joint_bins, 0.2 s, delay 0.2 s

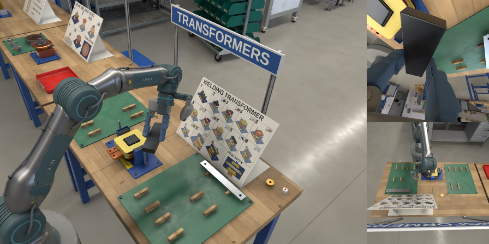R joints -11 36 70 -15 101 151, 569 43 161, -38 -33 -86, 65 -76 0, 50. Torso joints 35. Base. Camera 124 -666 929, 48 61 -63, 81 -59 4

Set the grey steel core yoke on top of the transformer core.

116 122 134 122 124 112 112 128 128 128 128
